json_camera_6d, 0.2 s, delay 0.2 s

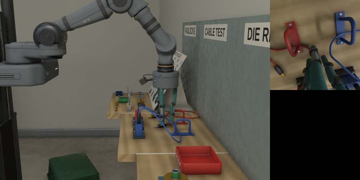R 120 121 1161, 1 98 21, 53 17 -83, 34. Camera 1252, 0 -98 -21
{"arm": {"position": [0.120, 0.121, 1.161], "rotation": [0.845, -0.120, 0.521, 0.535, 0.174, -0.827], "gripper": 0.034}}

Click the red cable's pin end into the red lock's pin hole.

{"arm": {"position": [0.119, 0.138, 1.165], "rotation": [0.856, -0.117, 0.504, 0.517, 0.175, -0.838], "gripper": 0.034}}
